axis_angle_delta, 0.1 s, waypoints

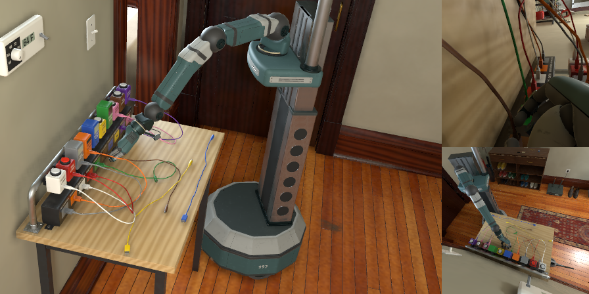R 739 371 30, 64 -19 -74, 34 94 5, 7, tips 14 30 108, 18 62 108, 6 43 74. Base. Camera 750 2053 1216, -21 -81 -55, -98 17 11

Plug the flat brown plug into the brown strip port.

position: -0.1 -0.1 0.0; rotation: 0.40 -0.68 -0.61 0.2; gripper: 2.0; thumb: 0.0 -1.1 0.2; index: -0.1 0.6 -0.1; middle: 0.0 0.0 0.0
base: 0.0 0.0 -0.1
